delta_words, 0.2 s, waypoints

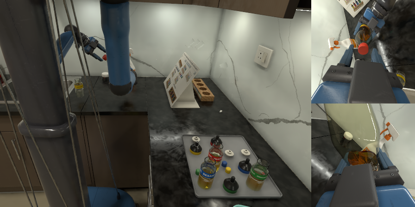R -220 454 1297, -40 16 90, 56 -74 38, 77. L -323 332 1215, 62 67 40, -33 69 -65, 56. Base. Camera 616, 2 48 88, 100 -5 0

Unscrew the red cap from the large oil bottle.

R up 1 tipaway 0 close 5 L right 6 down 7 away 4 tipnear 1 close 10 B500500500
